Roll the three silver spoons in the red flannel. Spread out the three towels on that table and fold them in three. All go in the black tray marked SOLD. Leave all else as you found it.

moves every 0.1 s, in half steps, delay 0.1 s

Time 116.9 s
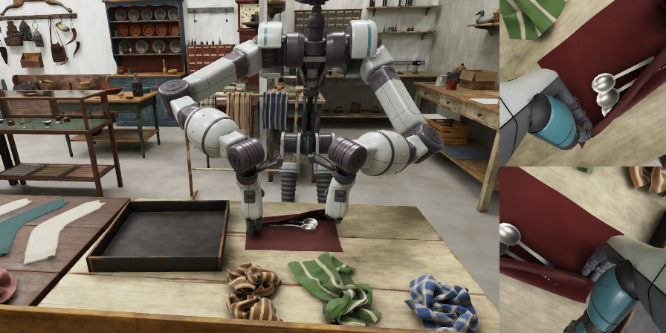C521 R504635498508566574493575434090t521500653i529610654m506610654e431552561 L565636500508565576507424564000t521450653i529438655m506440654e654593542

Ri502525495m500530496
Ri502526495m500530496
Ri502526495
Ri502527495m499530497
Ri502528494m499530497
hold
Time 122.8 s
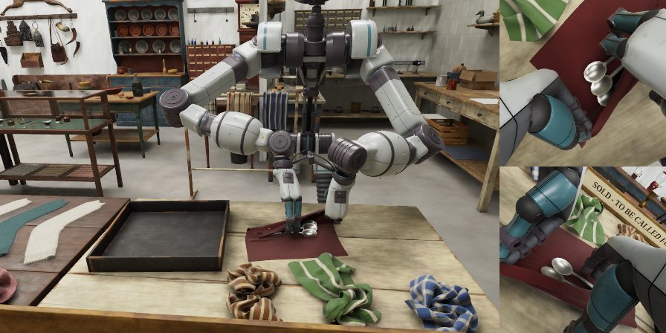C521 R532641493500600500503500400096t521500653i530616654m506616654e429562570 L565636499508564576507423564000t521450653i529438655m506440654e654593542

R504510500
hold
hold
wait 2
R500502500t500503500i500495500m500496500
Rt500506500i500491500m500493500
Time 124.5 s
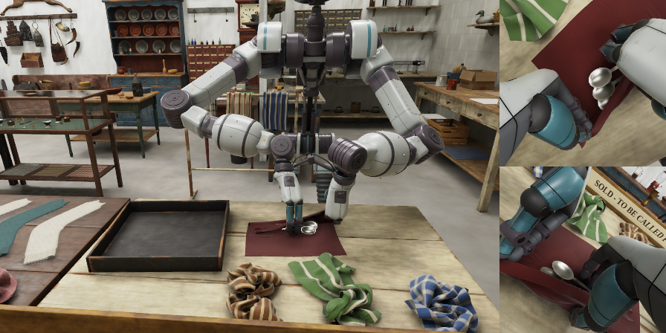C521 R533643493500600500503500400049t521526653i530602654m506588655e430563569 L565636499508564576507423564000t521450653i529438655m506440654e654593542

Rt500503499i500493500m500494499
R500500500t500504499i500493500
Rt500503500i500496500
Rt500503500i500498500m500497500
Ri500498500m500497500
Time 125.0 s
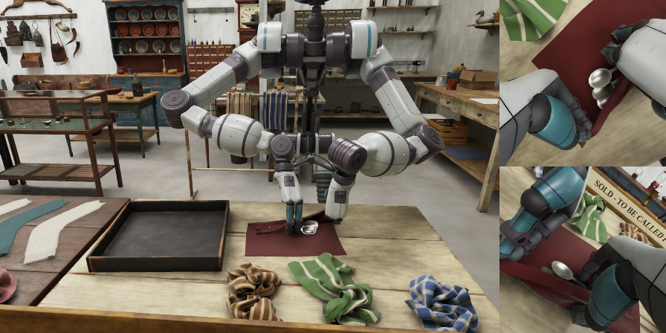C521 R533643493500600500503500400041t522529653i530595654m506586654e430563569 L565636499508564576507423564000t521450653i529438655m506440654e654593542

Rt500503499m500496500
Rt500503499i500498500
Rt500504500i500498500m500497500
Rt500503500m500497500
hold
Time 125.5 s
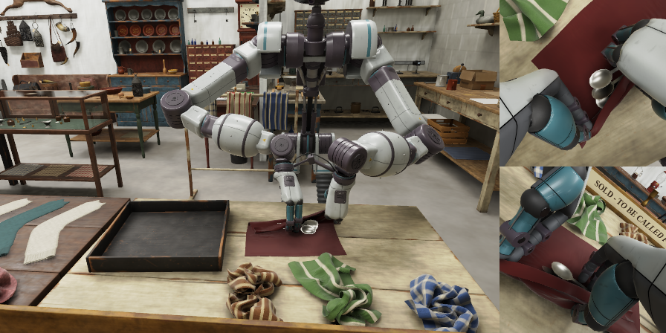C521 R533643493500600500503500400036t522531652i530592654m506583654e430563569 L565636499508564576507423564000t521450653i529438655m506440654e654593542

Rt500504500i500498500m500497500
Rm500497500
Ri500498500
Rt500504499i500498500m500497500
Rt500504499i500498500
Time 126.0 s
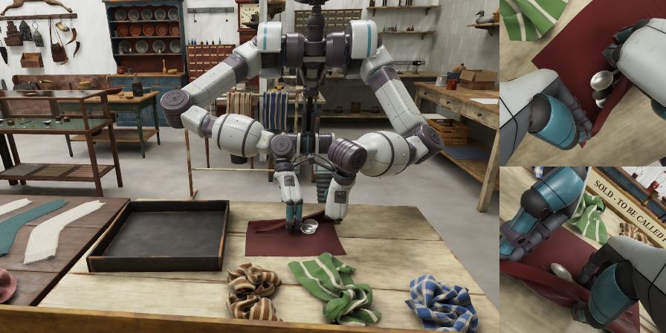C521 R533643493500600500503500400031t521533653i530590654m506580654e430563569 L565636499508564576507423564000t521450653i529438655m506440654e654593542

Rt500504499i500498500m500497500
Ri500498500
Rt500504500
hold
hold
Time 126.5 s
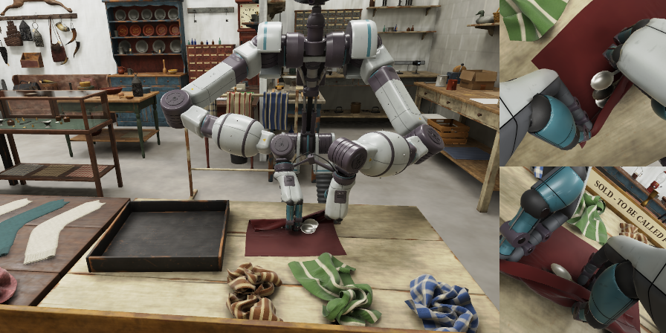C521 R533643493500600500503500400027t521535653i530587654m506578654e430563569 L565636499508564576507423564000t521450653i529438655m506440654e654593542

Rt500503500m500497500
Rt500502500
hold
hold
hold
Rt500498499i500497500m500505499
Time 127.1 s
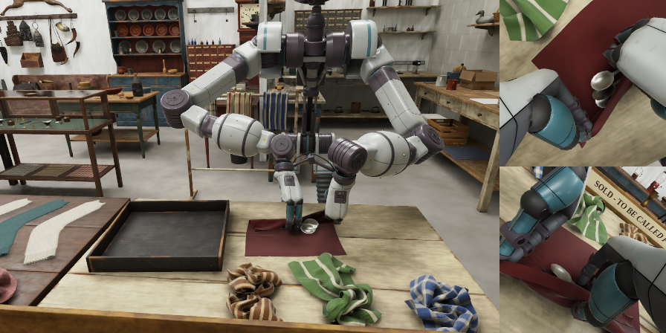C521 R533643493500600500503500400027t521534653i530586654m506577655e430563569 L565636499508564576507423564000t521450653i529438655m506440654e654593542

Rm500506499
Rt500498500m500507499
Rm500505500
Ri500499500m500501500
hold
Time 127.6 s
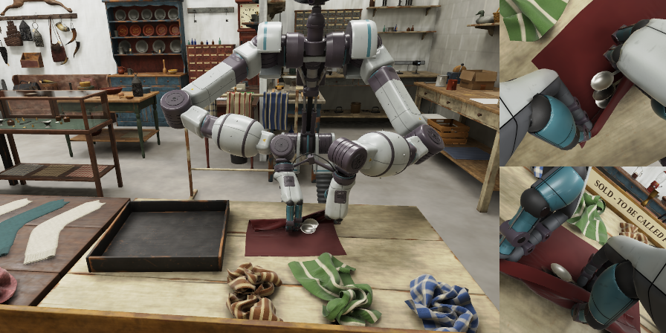C521 R533643493500600500503500400032t521532653i530584654m506584654e430563569 L565636499508564576507423564000t521450653i529438655m506440654e654593542

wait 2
Ri500499501
Rm500500501
Rt500501500
Ri500498500
Ri500498499
hold
Rt501502500
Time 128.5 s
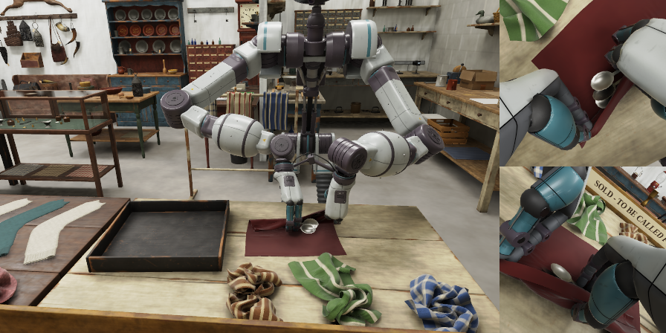C521 R533643493500600500503500400031t521532653i530583655m506584655e430563569 L565636499508564576507423564000t521450653i529438655m506440654e654593542

hold
hold
hold
Rt500502499
Ri500500499
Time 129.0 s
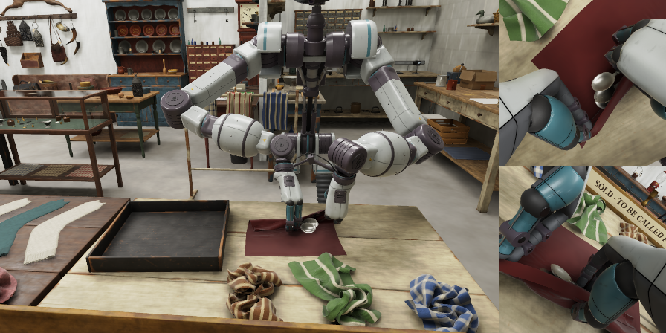C521 R533643493500600500503500400030t522532654i530582655m506584655e430563569 L565636499508564576507423564000t521450653i529438655m506440654e654593542

hold
hold
Rt500501500
Ri499500501
Rt500502501i500499501m500496500 Lt502486496i500510496m500504498
R501500502t500504501i500497501m500494500 L499498498t501487496e507490492
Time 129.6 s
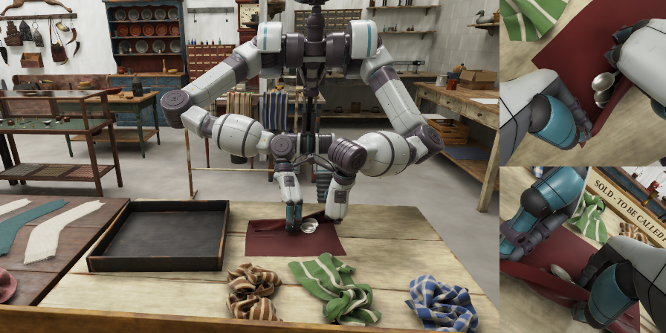C521 R533643493500600500503500400030t522533653i529583654m506583655e430563569 L565636499508564576507423564000t521450653i529438655m506440654e654593542

Rt500505500i500495500m500494500 L501498497e511482486
R501500502t500503499i500498499m500499499 L501498497t501488496i499509497e512480488
Rt500507498i500495499m500498499 L500498496t501489496m500503498e508482489
Rt500508498i500495499m500498499 Le507482488
Rt500506499 L500500496e507484488
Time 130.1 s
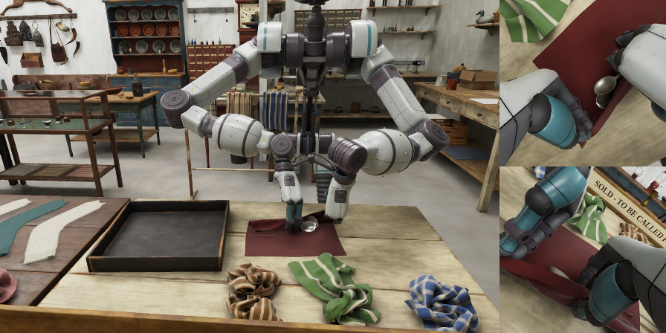C521 R533643493500600500503500400021t521537653i530579654m506578654e430563569 L565635498508564576507424564000t521450653i530438655m505440654e656589539

L499502494500498500500e507484488
Rt501504499 L499498489e506482488
L501500488500496500500e504482489
Rm500499500 L501500488502496499500e503480488
L500500487503496501500e502482486
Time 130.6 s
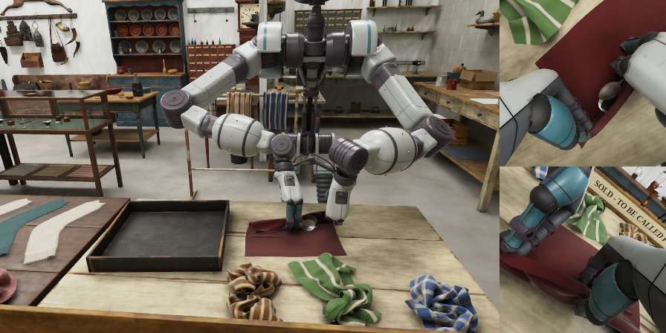C521 R533643493500600500503500400016t522541652i530577654m506576654e430563569 L565635496507564576505423564000t521450653i530438655m505440654e658584536

L501502484503494501500i499508497e501486488
L501500484502494499500
L501498484500494500500t501490497
L500502487502494499500
Rt500503500 L499502489
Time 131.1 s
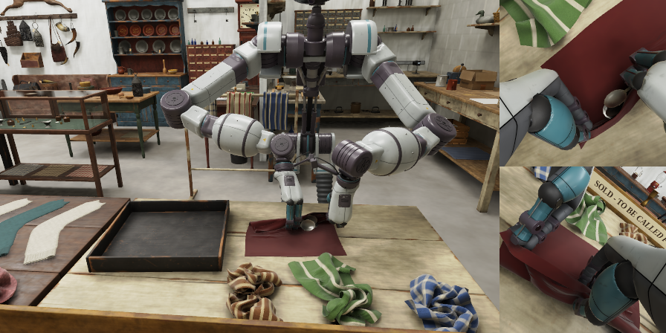C521 R533643493500600500503500400015t522541652i530577654m506575654e430563569 L565635492503563578502422562000t521450653i530438655m505440654e658581533

L500500491501498502500
L501500493501498502500
Rt500504499i500497499m500499500
hold
hold
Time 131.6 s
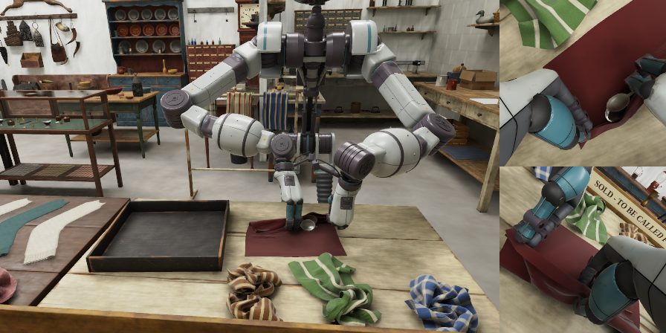C521 R533643493500600500503500400014t522541653i530577654m506575654e430563569 L565635490501562579501421562000t521450653i530438655m505440654e657581533

Rt500502500i500498500
hold
hold
Rt500505499i500497499m500498500 L499500498502500499500
L499502494504498500500
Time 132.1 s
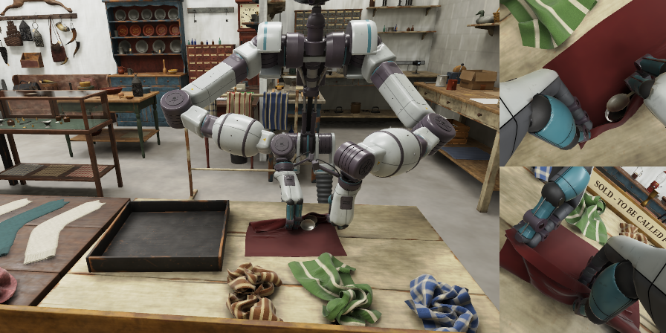C521 R533643493500600500503500400015t521541653i530576654m506575654e430563569 L565635490502562579501421562000t521450653i530438655m505440654e657581533

Ri500496499 L497502490506498499500
L497504488506500499500
L497502488507500501500
R498502501 L498502487509498500500
L498502487506498499500e488490488
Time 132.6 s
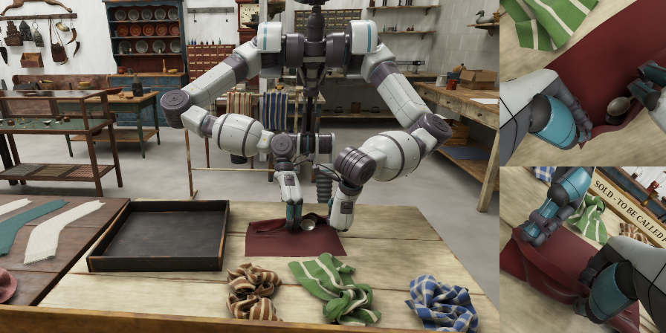C521 R533643493500600500503500400013t521541653i530576654m506574654e430563569 L564635488501556583501417556000t521450653i530438655m505440654e653580531

L498504487506498499500e491484486
L499506489506498499500e491482486
L497506490504500500500e492484488
L497506490505500502500e491490491
L500510491504498500500
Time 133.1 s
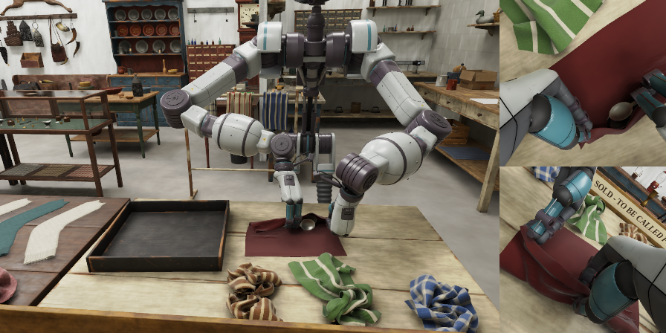C521 R533642494500600500503500400013t521542653i530575654m506574654e430563569 L563636485500552586500414552000t521450653i530438655m505440654e650577528

L500510491504498500500
L499506489504498500500
L498506492
L499506494503500501500
hold
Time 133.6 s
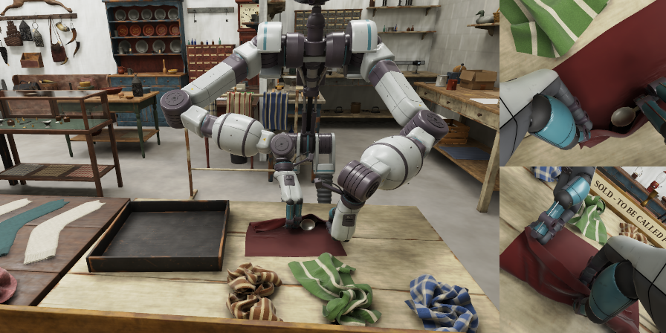C521 R533642494500600500503500400013t521542653i530575654m506574654e430563569 L563638483499548588499412548000t521450653i530438655m505440654e647576527

hold
hold
Lt502491497i499507497m501501499
L500498500t501499499i500496501m500494500
L500496500t501509500i500488501m500486501
L499494498t501513500i500485500m500483501
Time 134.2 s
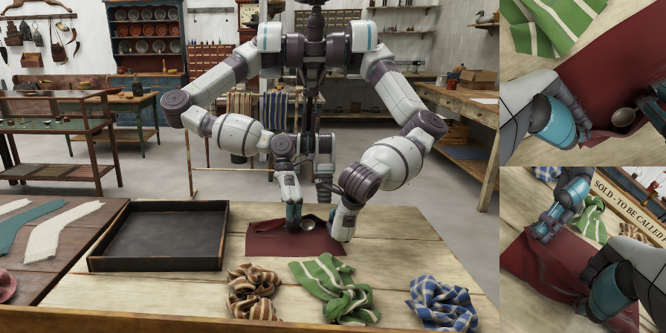C521 R533642494500600500503500400013t521542653i530575654m506574654e430563569 L563638482499547588499412547000t521450653i530435655m506437654e646576527

Li500487499m500486500
hold
Lm500497500
hold
hold
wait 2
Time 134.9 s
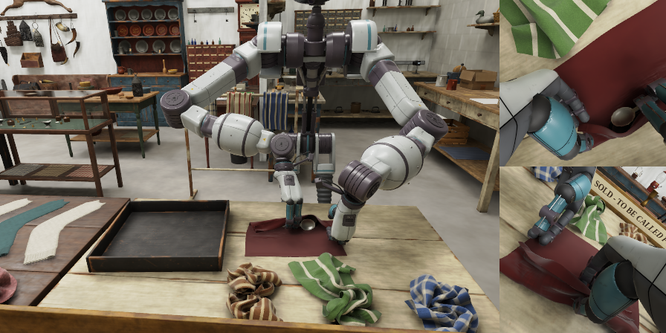C521 R533642494500600500503500400013t521542653i530575654m506574654e430563569 L563638482499547588499412547022t522463653i530421655m506420655e646576526

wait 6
L505496496497500499500
L507492492493500499500
L512490488488500499500
L512488488487500500500
L513486485487500500500
L514486487485500501500
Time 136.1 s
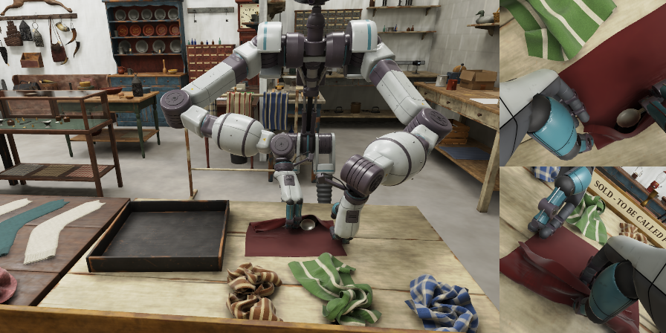C521 R533642494500600500503500400012t521542653i530575654m506574654e430563569 L565636480499554584499416554022t522463653i530421655m506420655e650575526

L514486491484500499500
L513486496484500499500
L512484501480500501500
L511482508478500500500
L513480514475500499500
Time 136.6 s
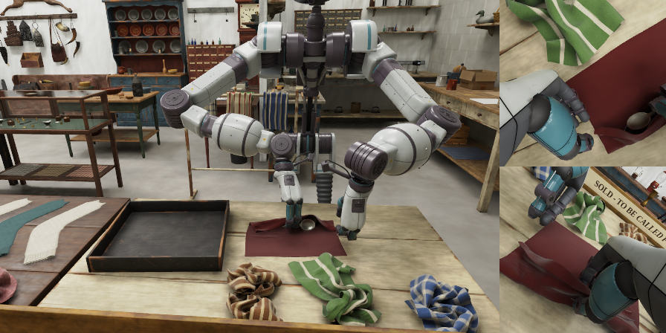C521 R533642494500600500503500400012t521542653i530575654m506574654e430563569 L569632477499567574499426567022t522463653i530421655m506420655e658573528

L513478518472500498500
L511478523470500499500
L510478526469500500500
L510480526471500501500e549490523
L511482523475500499500
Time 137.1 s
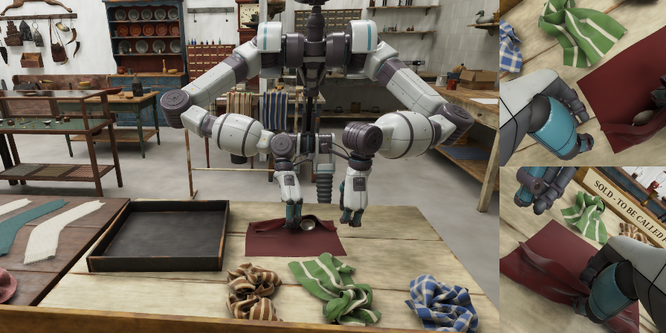C521 R533642494500600500503500400012t521542653i530575654m506574654e430563569 L572627482500585553498447585022t522463653i530421655m506420655e672572534

L509484518478500500500
L505490515485500501500
L503494507491500500500
hold
hold
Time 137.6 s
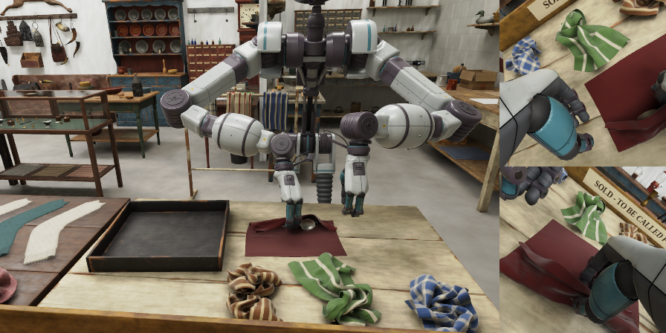C521 R533642494500600500503500400012t521542653i530575654m506574654e430563569 L574624486499593537498463593022t522463653i530421655m506420655e680570538

hold
hold
R500500500t501500500i500501500m500503500
Rt500492500i500508500m500509500
Rt500487500i500512500m500513500
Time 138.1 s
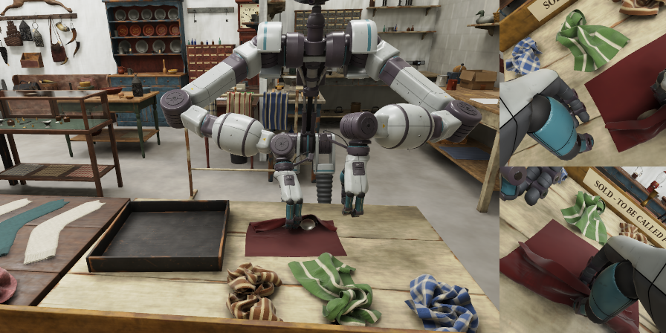C521 R533642494500600500503500400013t521542653i530575654m506574654e430563569 L574624486500593537498463593022t522463653i530421655m506420655e680570538

Rt500486500i500511500m500511500
Rm500507500
Rt500497500
hold
hold
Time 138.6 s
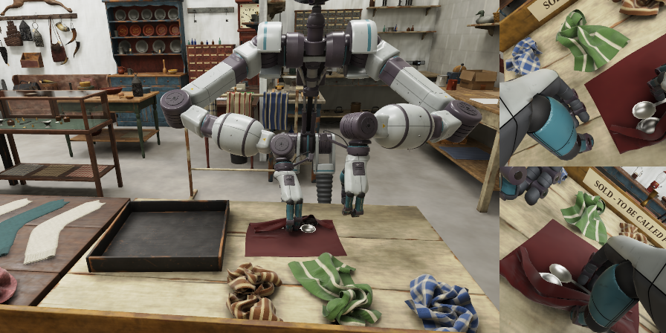C521 R533642494500600500503500400040t521527653i530588654m506588654e430563569 L574624486500593537498463593022t522463653i530421655m506420655e680570538

hold
hold
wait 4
R502496499
R501490497
R503488496
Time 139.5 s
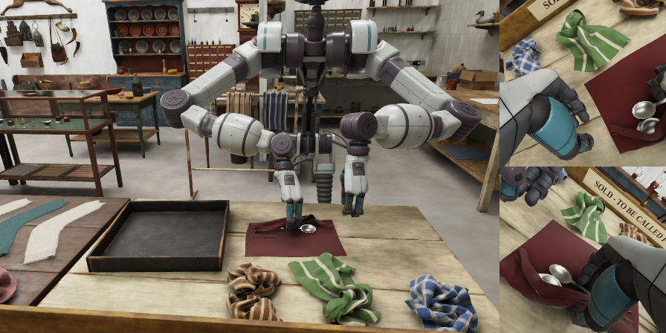C521 R533642493500600500503500400040t521528653i530588654m506588654e430563569 L574624486500593537498463593022t522463653i530421655m506420655e680570538

R503488496
R503488496
R502490495
R501494493
R502496490
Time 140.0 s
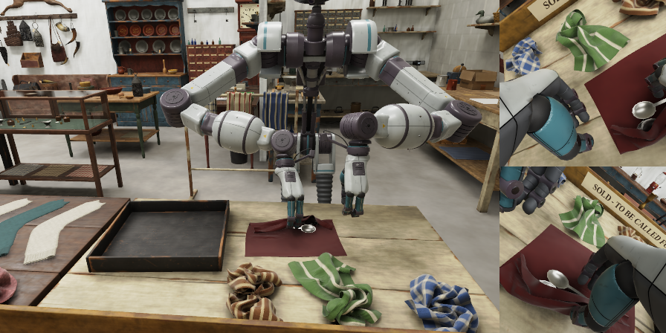C521 R534639492500600500503500400040t521528653i530588654m506588654e430561568 L574624486500593537498463593022t522463653i530421655m506420655e680570538

R503496488
R502496486
R500496482
R501496479
R501498479
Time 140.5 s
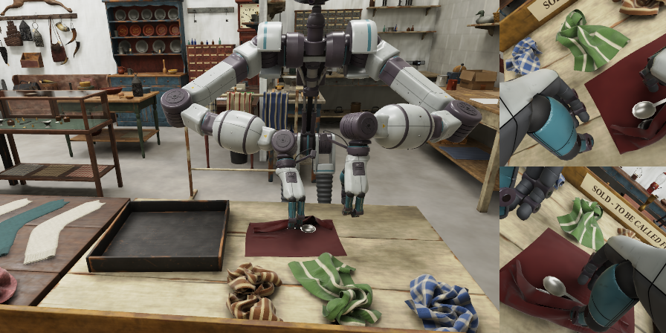C521 R534638489500600500503500400040t521528653i530588654m506589654e431561567 L574624486500593537498463593022t522463653i530421655m506420655e680570538

R500500482e504494489
R500500482
R501500479
R502502477
R500504478
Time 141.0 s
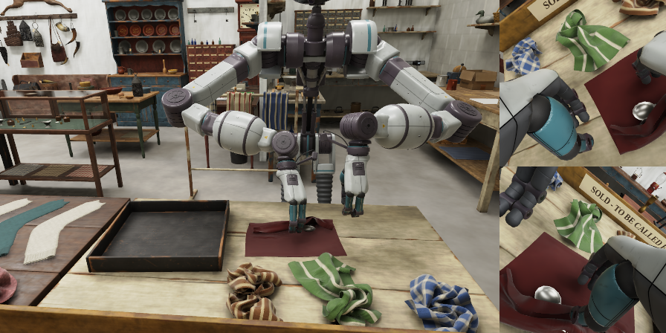C521 R534638484500600500503500400040t521528653i530588654m506589654e433560564 L574624486500593537498463593022t522463653i530421655m506420655e680571538

R501504479
R499504480
R499504485
R501502488
R498494492
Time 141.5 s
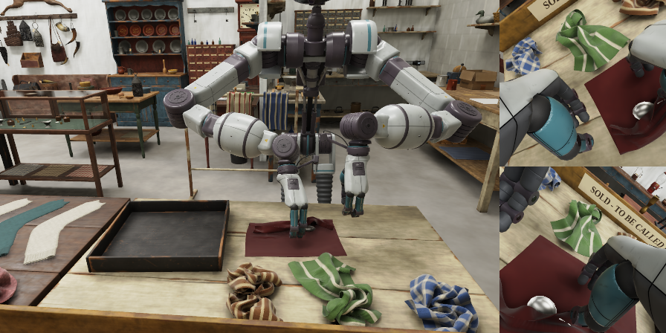C521 R534639478500600500503500400040t521528653i530588654m506589654e435561562 L574624486500593537498463593022t522463653i530421655m506420655e680571538

R497486493
R493478495e492482497
R492474497
R488474499
R487476500
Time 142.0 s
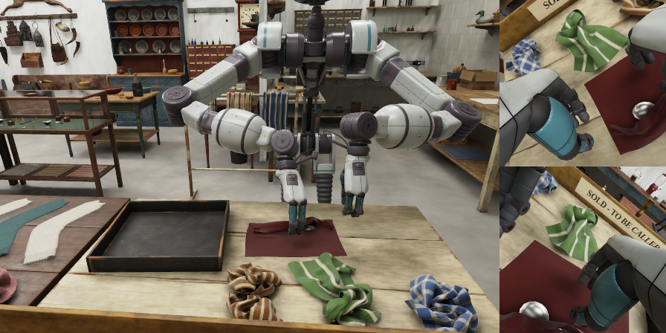C521 R533634476500600500503500400040t521528653i530588654m506589654e434558561 L574624486500593537498463593022t522463653i530421655m506420655e680571538

R479482503
R474488510
R464492517
R455492522e465480533
R450492524e460476537
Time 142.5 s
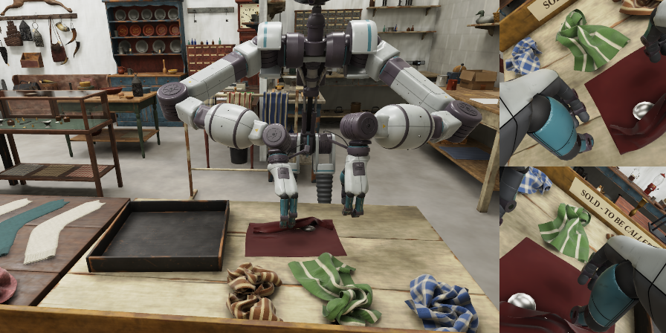C521 R526630479500600500503500400040t521528653i530588654m506589654e429555565 L574624486500593537498463593022t522463653i530421655m506420655e680571538

R448492525
R448496530
R451494526
R459494522
R468496516
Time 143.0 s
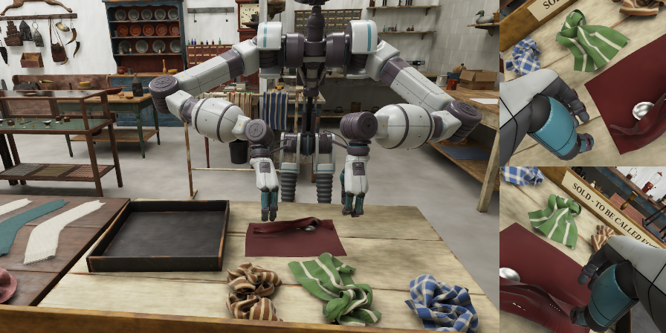C521 R512628486500600500503500400040t521528653i530588654m506589654e418550577 L574624486500593537498463593022t522463653i530421655m506420655e680571538

R484498508
hold
hold
hold
R491498500500494500500 L489500501497500499500t500502500i500498500m500499500
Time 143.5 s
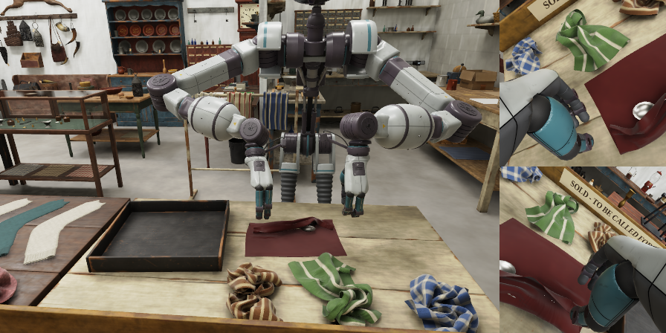C521 R509627488500600500503500400040t521528653i530588654m506589654e416548581 L574624486500593537498463593022t522463653i530421655m506420655e680571538

R483494502500486500500 L477500502494500501500t500506500i500495500m500495500
R475492503500482500500 L469500504491500500500
R470492503499480498500e480470523 L466502503488502499500t500504500
R470492503501478497500 L463502502487502500500
R468490502502476499500 L462502503485502501500
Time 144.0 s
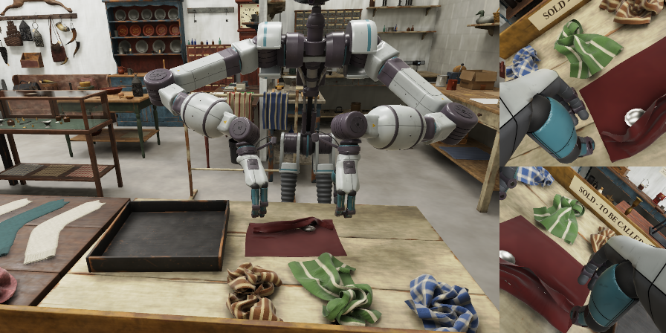C521 R503626489500600500518500402040t521528653i530588654m506589654e412544585 L567624486500595530499470595032t522468653i530416655m506416655e676572537

R467492505502474499500 L457504503485502501500
R462490505500472500500 L455504504485500501500e472508487
R462488503500472500500 L453502505485500501500
R463488502502470499500 L454502502484502499500
R463488502502470499500 L453504503486502498500
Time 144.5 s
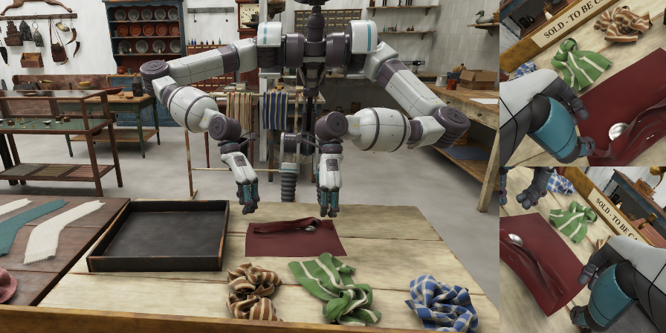C521 R494623490499600500542500409040t521528653i530588654m506589654e407536592 L555625486500599516500484599032t522468653i530416655m506416655e669575534

R465488501500470500500 L454504502487502500500
R466490503502470499500 L455504504487502500500
R470490503502470499500 L457506503487500500500
R475492503500470500500e497484504 L460506504489500501500e468508493
R477494502500470500500 L464506504491502500500e471504492
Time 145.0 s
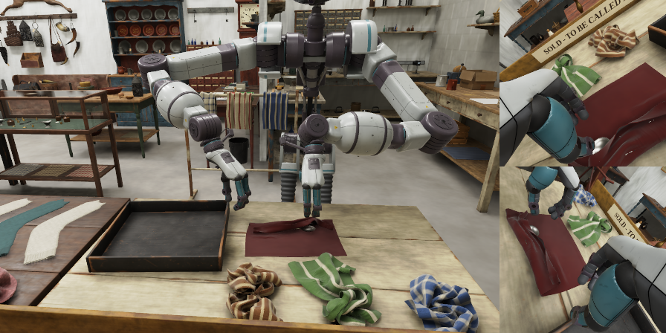C521 R485620491500600500566501425040t521528653i530588654m506589654e404530596 L543626487500600504501496600032t522468653i530416655m506416655e659579532

R480492501502470499500 L468506502
R487496502502470499500 L470510503498500501500
R491494500499470498500 L472508502498500501500
R493498499500472500500 L477512502
R496498500500470500500 L479516502
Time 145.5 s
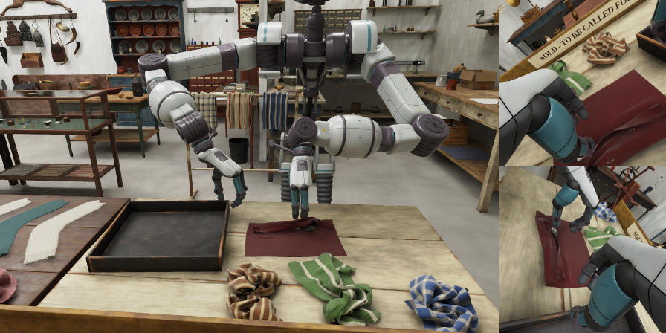C521 R481618491500600500584500446040t521528653i530588654m506589654e404530596 L535628487500600500502500600032t522468653i530416655m506416655e651581531

R496498500502468499500 L480520501
R496498500502468499500 L485520501
R496498500500470500500e509502478 L487520502
R496498500501470502500 L492518502e494502501
R497498499501470502500 L498518501
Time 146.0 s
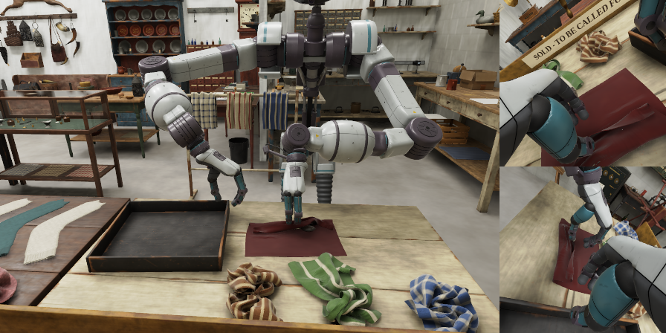C521 R480618491500600500596500473040t521528653i530588654m506589654e406532591 L530634488500600500502500600032t522468653i530416655m506416655e646584532

R497498499500474500500 L499516498
R498502501502476499500 L500522500
R498498501502480499500 L498518501
R497498499501484502500 L498516501
L500514500
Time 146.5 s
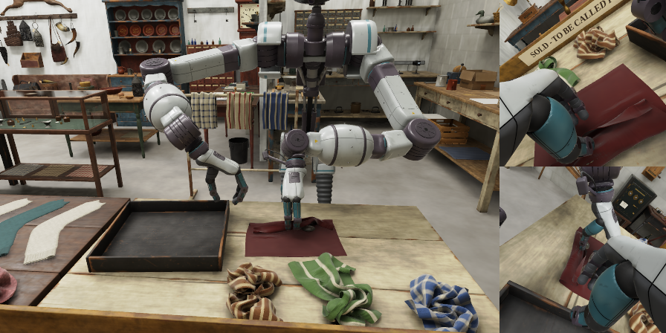C521 R479617491501600500600500494040t521528653i530588654m506589654e409533586 L530638488500600500502500600032t522468653i530416655m506416655e646585533

R500500500500498500500 L500512500
hold
hold
hold
hold
L502502499t500498500i500502500m500502500
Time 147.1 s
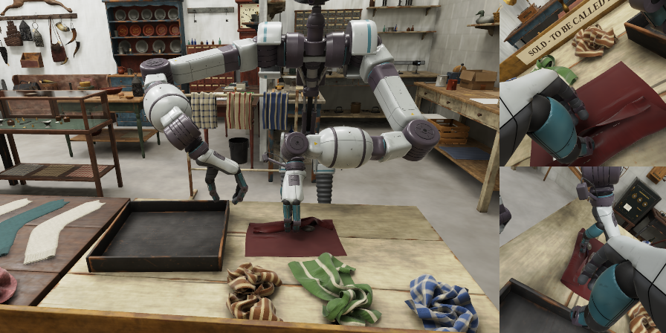C521 R479617491500600500600500498040t521528653i530588654m506589654e409533585 L530640488500600500502500600032t522468653i530416655m506416655e645586533

L500504500t500495500i500505500m500505500
L500504500m500505500
L500502500t500496500i500505500m500505500
Lt500497500i500505500m500505500
Lt500497500i500505500m500505500
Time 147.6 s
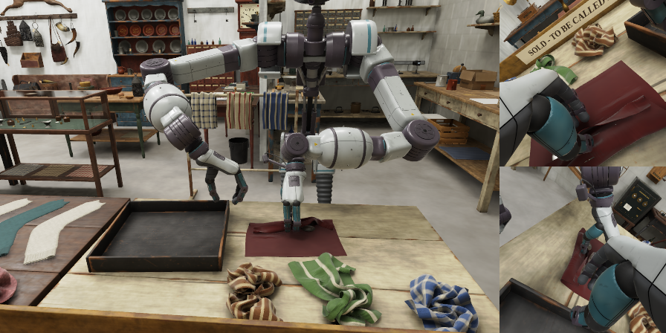C521 R479617491500600500600500498040t521528653i530588654m506589654e409533585 L530641488500600500502500600022t522463653i530421655m506421655e646586534

Lt500497500i500505500m500505500
Lt500496500i500505500m500505500
Li500505500m500505500
Lt499496500i500506500m500506500
Lt499496500i500506500m500506500
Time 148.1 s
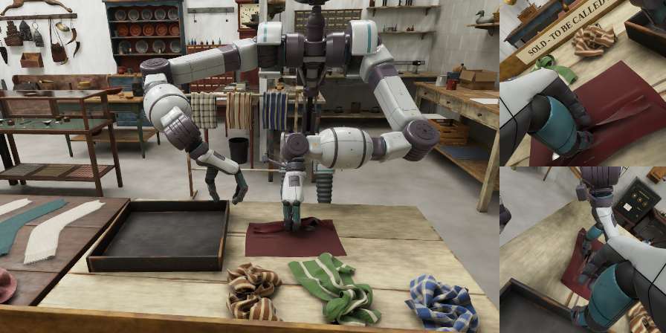C521 R479617491500600500600500498040t521528653i530588654m506589654e409533585 L530641488500600500502500600009t522459653i530429655m506429655e646586534

Lt500496500i500506500m500506500
Lt500496500
Lt500496500i500504499m500503499
Lt500496500i500505499m500505499
Lt500495500m500504500
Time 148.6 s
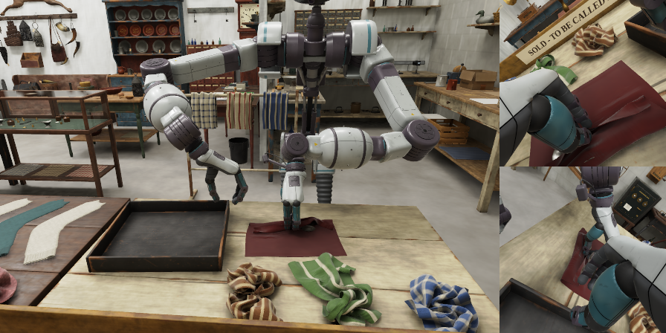C521 R479617491500600500600500498040t521528653i530588654m506589654e409533585 L530641488500600500502500600000t521454653i530435655m506436655e646586534

Lt500494500
Lt500493499
Lt501493498i499506498m500502499
Lt501488496i499509497m501504498
Lt502485495i499512496m501505498
Lm501505498
hold
L501496502
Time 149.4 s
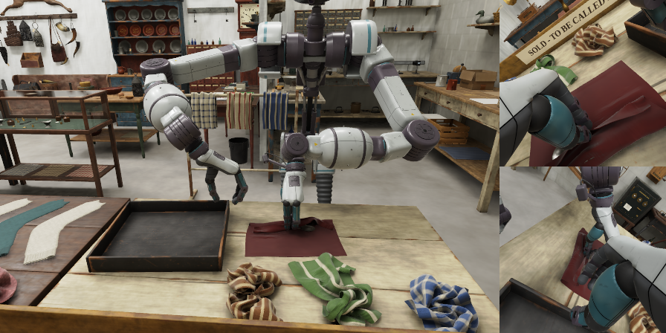C521 R479617491500600500600500498040t521528653i530588654m506589654e409533585 L530641488500600500502500600000t521452654i530437655m506439655e646586534

L499492503
L499486503
L499484503
L500482504e501490493
L500482504e501490493
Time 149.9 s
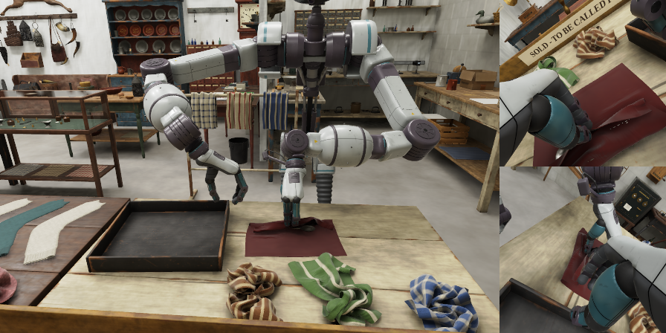C521 R479617491500600500600500498040t521528653i530588654m506589654e409533585 L530638488500600500502500600000t521452654i530437655m506440655e646586533

L500482504e502492495
L501486506
L501484511
L499482516
L500482522
